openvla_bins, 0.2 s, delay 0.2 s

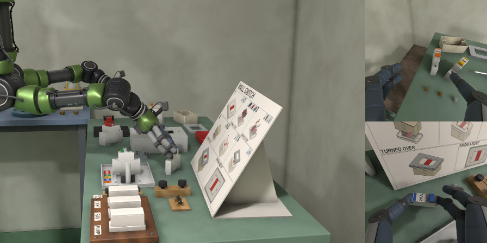R -29 86 1443, 65 75 -8, -19 5 -98, 47, tips 0 -32 145, 12 41 147, -12 23 147. L -212 -88 2123, 73 50 47, 42 21 -88, 95, tips 0 57 145, 12 -56 147, -12 -56 147. Base. Camera 468, 2 -98 -22

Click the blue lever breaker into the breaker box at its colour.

128 128 128 128 128 128 66 128 116 131 128 128 128 128 145 135 128 128 128 128 128 128 194 128 128 128 128 128 128 128 128 128 128 128 128
